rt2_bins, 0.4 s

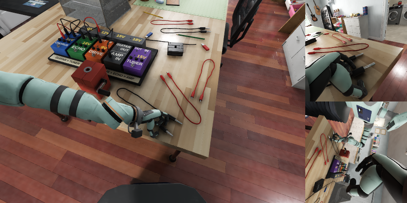R 499 -423 300, 68 44 -59, -46 88 13, 12, tips 14 22 90, 15 56 92, 6 36 63. L 373 -45 -1, -37 -43 -83, -75 66 0, 21, tips 13 -15 90, 14 -62 92, 5 -36 61. Base. Head -1 44. Camera 192 -4 473, 54 -2 -84, -2 -100 0

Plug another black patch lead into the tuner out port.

0 128 128 128 128 128 128 215 128 128 128 128 128 128 128 128 128 132 125 128 128 128 128 207 129 124 129 129 132 128 128 128 128 128 128 128 128 128
